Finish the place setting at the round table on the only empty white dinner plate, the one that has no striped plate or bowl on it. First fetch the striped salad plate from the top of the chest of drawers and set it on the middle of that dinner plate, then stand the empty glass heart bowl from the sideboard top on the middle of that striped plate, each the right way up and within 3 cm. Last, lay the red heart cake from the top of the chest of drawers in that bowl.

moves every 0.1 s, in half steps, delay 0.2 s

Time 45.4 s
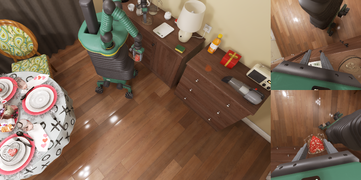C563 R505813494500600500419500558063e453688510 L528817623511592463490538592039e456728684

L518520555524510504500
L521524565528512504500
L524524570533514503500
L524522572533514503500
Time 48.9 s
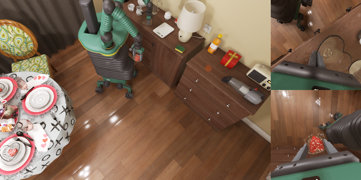C563 R505813495500600500419500558063e452688510 L540853658501600509510491599004e485738682

L497414499
L496394493
L494388475
L492396453502500499500
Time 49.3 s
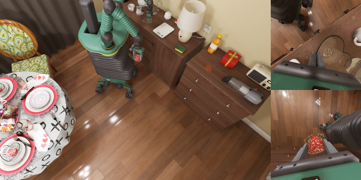C563 R505813495500600500419500558063e452688510 L540844658501600509510491599004e481732681

L491418428
L488440409
L486460394
L485470389
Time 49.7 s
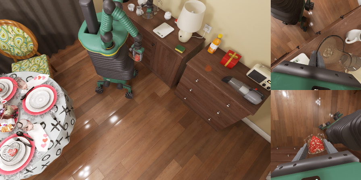C563 R504813495500600500419500558063e452688510 L539824650502600509509491599004e477719674

L484474387
L484474387
L485476392
L484478399
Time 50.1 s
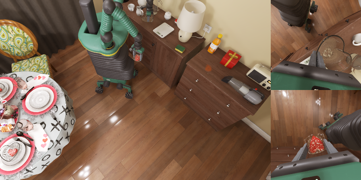C563 R505813495500600500419500558063e452688510 L536818628501600509509490599004e483713666

L488482420
L491484444
L494490471
hold
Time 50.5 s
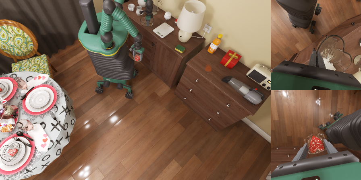C563 R505813495500600500419500558063e452688510 L534814608501600510510490599004e492710657

hold
L498494501
hold
L497494499503500501500 B500500499
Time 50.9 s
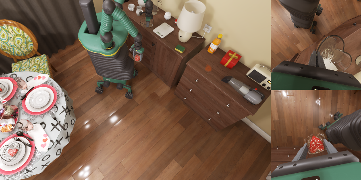C563 R505813495500600500419500558063e452688510 L533814604501600509510491599004e493710655

B501499496
B502497491
B503496486
B504495481
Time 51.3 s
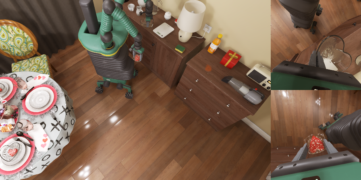C563 R504813494500600500419500558063e452688510 L534813603501600509510491599004e494710655

L498494497 B506494476
B507492472
B507491467
B508490463
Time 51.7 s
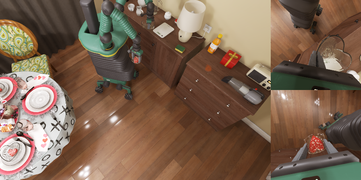C563 R501813488500600500422500563063e450688506 L537813595502600509516491598004e500710648

B510489458
B511488454
B511487450
B511485447
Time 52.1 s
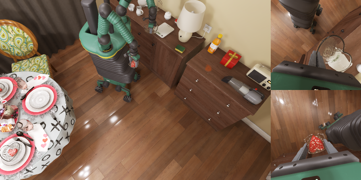C563 R494813475500600500430500571063e445688499 L542813578503600509527491596004e512710635

B512484443
B513484439
B514483436
B515482433
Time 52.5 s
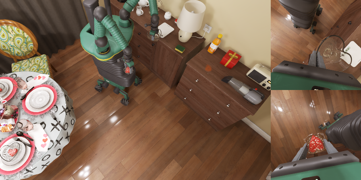C563 R481813458500600500443500582063e437688490 L545814552504600508543491590004e525710613

B516481430
B516480427
B516479425
B516479423
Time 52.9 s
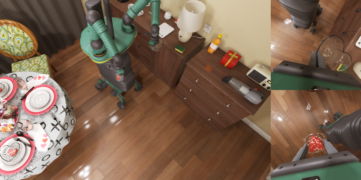C563 R462813441500600500461500592063e425688481 L544814519506600507560491579004e536710583

B517478421
B517477419
B517477418
B518477417
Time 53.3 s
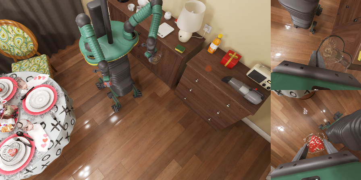C563 R435813426500600500484500599063e409688474 L533813482507600506577491563004e541710546

B518477417
B518477416
B518477415
B518477416
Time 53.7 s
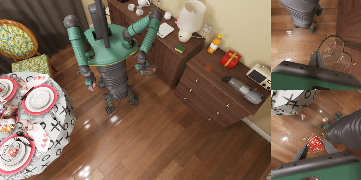C563 R403813418500600500510500600063e391688471 L512813447508600504591491541004e537710507

B518477416
B518477416
B517477417
B517477419
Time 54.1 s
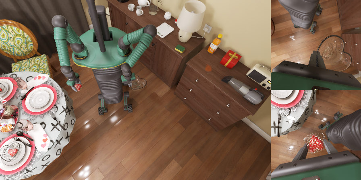C563 R370813418500600500535500594063e372688473 L483814418509600502598491516004e522710469

B517478420
B517479422
B516479424
B516479426
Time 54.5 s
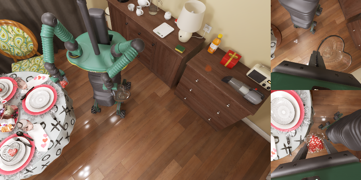C563 R339813427500600500558500581063e354688479 L448813398509600499599491490004e499710438

B515480428
B515481431
B514482434
B514483437
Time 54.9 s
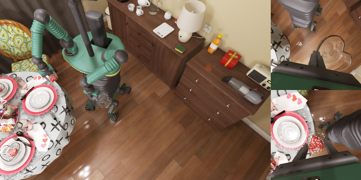C563 R313813441500600500575500566063e340688489 L413814388509600497594491468004e472710415

B513484440
B512485444
B511486448
B511487452
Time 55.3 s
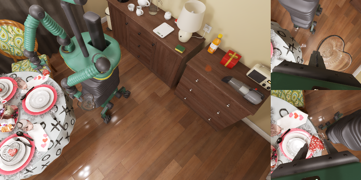C563 R294813458500600500587500550063e330688499 L381813386508600495586491450004e444710401

B510488456
B509489460
B508491464
B507492469
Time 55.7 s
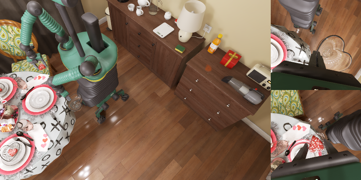C563 R282813474500600500593500536063e324688508 L357813389507600494577490437004e422710394

B506493473
B505494478
B504496483
B503497488
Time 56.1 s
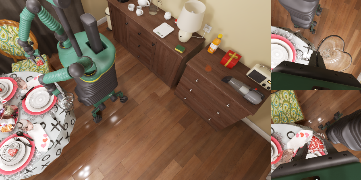C563 R276813484500600500596500527063e321688515 L342813393507600493571490430004e407710391

B502498492
hold
hold
hold
